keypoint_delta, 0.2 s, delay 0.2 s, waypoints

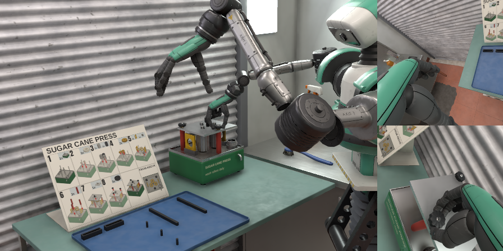R 101 512 1845, 1 100 0, -98 1 19, 24, tips 13 26 124, 24 66 125, 6 64 125, -10 40 60, -21 40 54. L -17 213 1113, 0 100 0, 100 0 -7, 96, tips 15 12 123, 21 -106 124, 4 -106 125, -13 -107 122, -28 -104 102. Base. Camera 739, -1 26 96, 100 4 0

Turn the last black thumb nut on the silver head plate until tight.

R501499498501500494495500507t500497500i500502500m500502500r500500501l500499501 L500500499500500501500500501 B500500500
